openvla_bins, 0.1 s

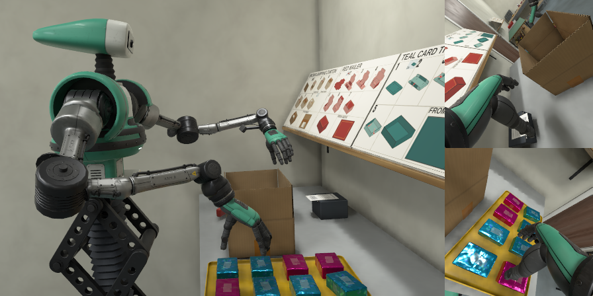R 55 254 954, -5 98 18, 100 6 -3, 85, tips 16 -4 125, 21 96 126, 4 97 125, -12 97 121, -27 95 107. L 225 55 1480, 27 96 -1, -14 5 99, 96, tips 15 12 123, 21 -106 124, 4 -107 125, -13 -107 122, -28 -104 102. Base. Camera 503, -6 -99 -14

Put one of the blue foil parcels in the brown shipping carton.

147 129 122 127 128 128 207 127 129 128 128 127 128 128 124 128 128 126 128 128 128 128 128 128 128 128 128 128 255 128 128 128 128 128 128 128 128 128 128 128 128 128 128 128 128 128 128
